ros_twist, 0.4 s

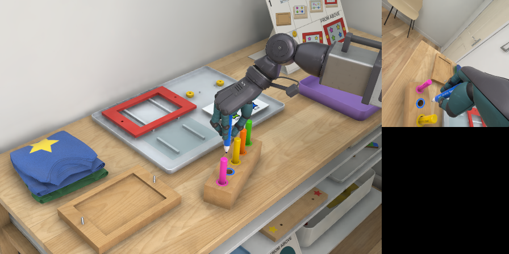R 613 298 166, 8 0 -100, 35 94 3, 9, tips 16 37 121, 21 62 123, 4 62 122, -9 31 78, -18 32 70. Base. Camera -2 1056 842, 58 -59 -56, -70 -71 3

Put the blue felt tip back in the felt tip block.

twist: {linear: {x: -0.026, y: 0.009, z: -0.041}, angular: {x: -0.07, y: 0.09, z: 0.02}}
gripper: {position: 0.000}
thumb: {thumb_x: 0.000, thumb_y: 0.000, thumb_z: 0.000}
index: {index_x: 0.000, index_y: 0.000, index_z: 0.000}
middle: {middle_x: 0.000, middle_y: 0.000, middle_z: 0.000}
ring: {ring_x: 0.000, ring_y: 0.000, ring_z: 0.000}
little: {little_x: 0.000, little_y: 0.000, little_z: 0.000}
cmd_vel: {linear: {x: 0.000, y: 0.000}, angular: {z: 0.000}}
